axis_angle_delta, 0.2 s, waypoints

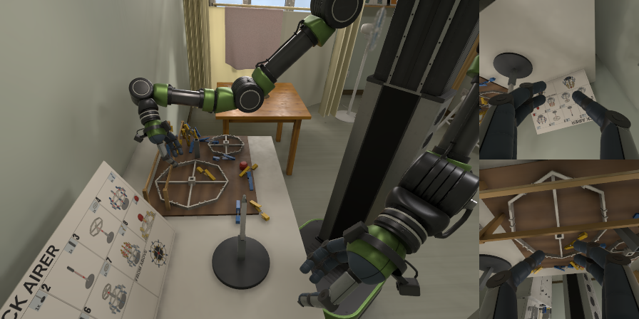R 579 -402 128, -34 26 -91, -61 -79 0, 44, tips 0 -31 146, 12 30 147, -12 30 147. L 659 207 258, 43 -40 -81, 87 44 24, 40, tips 0 29 146, 12 -28 146, -12 -28 146. Base. Camera 899 302 662, -53 -61 -58, -77 64 3

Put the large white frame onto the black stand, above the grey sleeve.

right position: -0.9 0.6 -2.3; rotation: -0.47 0.11 -0.87 0.1; gripper: 4.4; thumb: 0.0 -0.1 0.0; index: 0.0 0.0 0.0; middle: 0.0 0.0 0.0
left position: 0.0 0.0 0.0; gripper: 4.0; thumb: 0.0 0.0 -0.1; index: 0.0 0.0 0.1; middle: 0.0 0.0 0.1
base: 0.0 0.0 0.0
